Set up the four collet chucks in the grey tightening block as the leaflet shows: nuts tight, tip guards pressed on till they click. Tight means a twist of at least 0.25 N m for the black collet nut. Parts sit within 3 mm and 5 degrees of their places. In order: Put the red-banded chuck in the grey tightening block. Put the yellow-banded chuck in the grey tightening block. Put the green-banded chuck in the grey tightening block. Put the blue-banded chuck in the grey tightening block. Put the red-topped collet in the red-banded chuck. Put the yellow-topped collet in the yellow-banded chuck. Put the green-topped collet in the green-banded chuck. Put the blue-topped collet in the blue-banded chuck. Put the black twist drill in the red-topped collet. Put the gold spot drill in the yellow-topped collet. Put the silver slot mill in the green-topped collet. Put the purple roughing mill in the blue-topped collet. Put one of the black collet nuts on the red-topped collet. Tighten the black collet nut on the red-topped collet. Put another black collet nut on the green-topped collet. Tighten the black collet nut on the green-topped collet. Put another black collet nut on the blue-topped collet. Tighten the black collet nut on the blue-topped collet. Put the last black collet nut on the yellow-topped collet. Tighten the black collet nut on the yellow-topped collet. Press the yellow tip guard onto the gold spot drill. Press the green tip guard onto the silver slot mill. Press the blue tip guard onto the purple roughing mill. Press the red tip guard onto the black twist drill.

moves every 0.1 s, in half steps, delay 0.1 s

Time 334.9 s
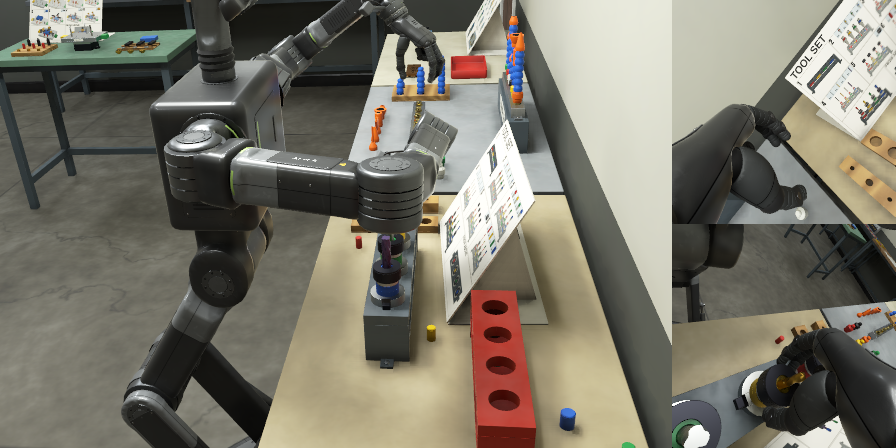C528 R520666576500600500425500566051t515514625i524579625m506579625r490541566l478539559e516613490 L541623673500600500411500546057t515489624i524417626m506417625r490460566l478460559e461618710

R497500496500378500500e529500609
R499500496500378500500
R499498496500380498500e514492603
R499498496500380498500
R499498496498392498500e503482580
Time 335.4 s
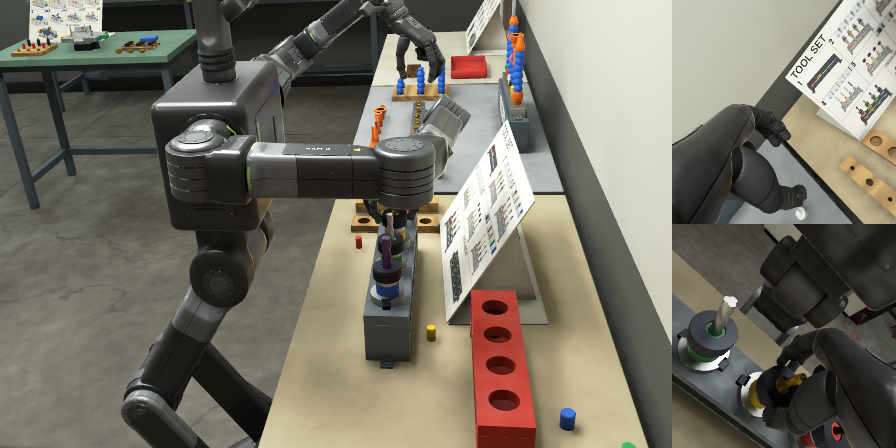C528 R519666576499600501402499479051t515514625i524579625m506579625r490541566l478539559e520613514 L541623673500600500411500546057t515489624i524417626m506417625r490460566l478460559e462618710

R500500498498432498500
hold
hold
hold
hold
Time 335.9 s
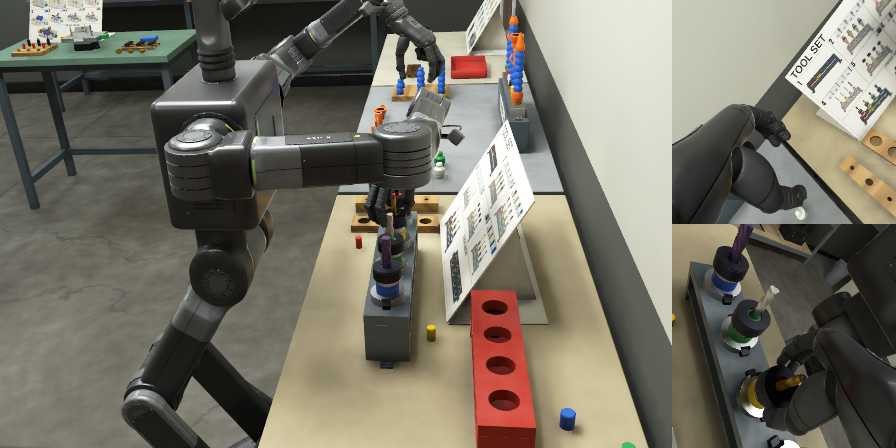C528 R519667576499600500418499443051t515514625i524579625m506579625r490541566l478539559e520612520 L541624673500600500411500546057t515489624i524417626m506417625r490460566l478460559e462618710

R500498498
Rt500504500i500496501m500496500
Rt500505500i500495501m500495500
R499500496500508500500t500505500i500495500
R497500496500526500500t500508499m500497499r500500499
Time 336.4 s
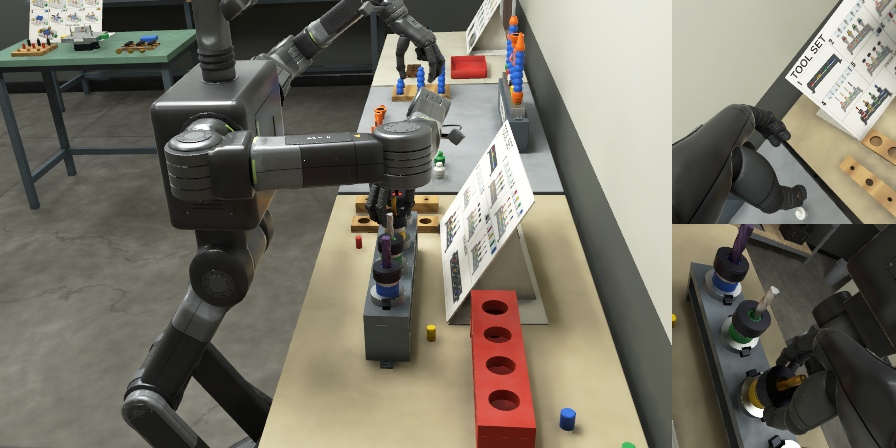C528 R519667576499600500418499443046t515516625i524576626m506576626r490541566l478539559e520612520 L541624673500600500411500546057t515489624i524417626m506417625r490460566l478460559e462618710

R498500498500552500500t502520496i499493498m500492497r500500497l501500498
R498498498500584500500t503526494i499490498m500489497e500508452
R498498498500608500500t503522495i499491498m500491497r500500497l501501497
R498498498500618500500i499490498m500490497r500500497e490504409
R498498498500620500500t503518497i498491499m500490498r500500497l500500498
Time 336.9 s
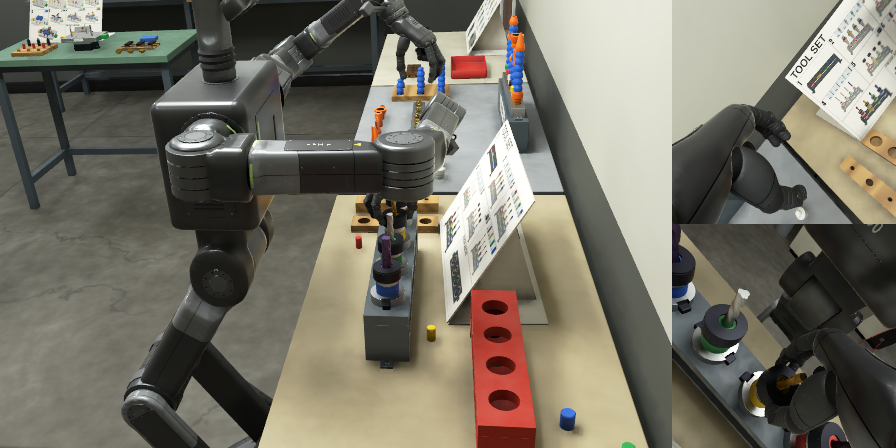C528 R520667576500600499400500501042t514518624i524575625m506575625r490541562l479540556e519614505 L541624673500600500411500546057t515489624i524417626m506417625r490460566l478460559e462618710

R498498498500622500500t502516497m500491498r500500497l500500498e476496398
R498498498500622500500t502515498i499492499m500492499l500500498
R500498498500622498500t502514498i499493499m500493499r500501497l500501498e465472404
R500498498502616498500t502513498i499494499m500494499l500501498e467454422 Le498498500
R500498498502600498500t502511498l500501498e473434449
